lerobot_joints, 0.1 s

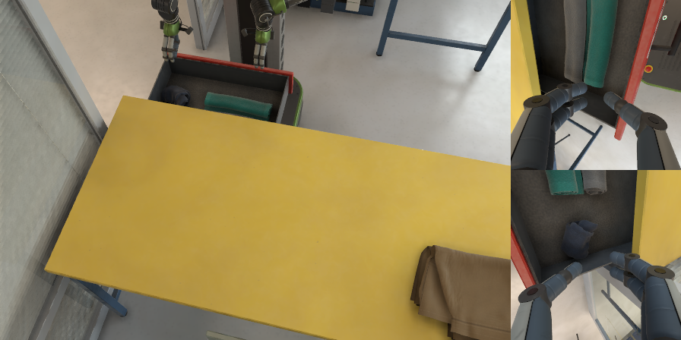R joints 11 -39 123 -2 -93 -10, 260 -245 862, 50 -1 -86, 86 -1 50, 37, tips 0 -27 146, 12 26 146, -12 26 147. L joints -61 -36 116 8 -85 59, 202 96 832, 51 0 -86, -86 0 -51, 22, tips 0 20 145, 12 -20 146, -12 -19 146. Torso joints 738. Base. Camera 1446 408 2328, -46 -13 -88, -22 97 -3
{"right_j1.pos": 10.6, "right_j2.pos": -38.8, "right_j3.pos": 122.7, "right_j4.pos": -1.7, "right_j5.pos": -93.4, "right_j6.pos": -10.0, "right_grip.pos": 29, "right_thumb_x.pos": 0.0, "right_thumb_y.pos": -27.4, "right_thumb_z.pos": 146.0, "right_index_x.pos": 11.5, "right_index_y.pos": 26.2, "right_index_z.pos": 146.2, "right_middle_x.pos": -11.5, "right_middle_y.pos": 26.1, "right_middle_z.pos": 146.6, "left_j1.pos": -60.7, "left_j2.pos": -35.8, "left_j3.pos": 116.2, "left_j4.pos": 8.3, "left_j5.pos": -85.1, "left_j6.pos": 59.3, "left_grip.pos": 17, "left_thumb_x.pos": 0.0, "left_thumb_y.pos": 19.6, "left_thumb_z.pos": 145.4, "left_index_x.pos": 11.5, "left_index_y.pos": -20.1, "left_index_z.pos": 146.2, "left_middle_x.pos": -11.5, "left_middle_y.pos": -18.6, "left_middle_z.pos": 146.5, "t1.pos": 738.4, "forward.pos": 0.0, "left.pos": 0.0, "turn_left.pos": 0.0}

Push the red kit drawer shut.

{"right_j1.pos": 10.6, "right_j2.pos": -38.8, "right_j3.pos": 122.7, "right_j4.pos": -1.7, "right_j5.pos": -93.5, "right_j6.pos": -10.0, "right_grip.pos": 29, "right_thumb_x.pos": 0.0, "right_thumb_y.pos": -27.4, "right_thumb_z.pos": 146.0, "right_index_x.pos": 11.5, "right_index_y.pos": 25.7, "right_index_z.pos": 146.6, "right_middle_x.pos": -11.5, "right_middle_y.pos": 25.9, "right_middle_z.pos": 147.3, "left_j1.pos": -70.6, "left_j2.pos": -36.8, "left_j3.pos": 116.3, "left_j4.pos": 9.4, "left_j5.pos": -83.1, "left_j6.pos": 68.4, "left_grip.pos": 11, "left_thumb_x.pos": 0.0, "left_thumb_y.pos": 14.7, "left_thumb_z.pos": 145.3, "left_index_x.pos": 11.5, "left_index_y.pos": -16.1, "left_index_z.pos": 146.2, "left_middle_x.pos": -11.5, "left_middle_y.pos": -13.6, "left_middle_z.pos": 146.5, "t1.pos": 738.4, "forward.pos": -0.2, "left.pos": 0.1, "turn_left.pos": 0.0}
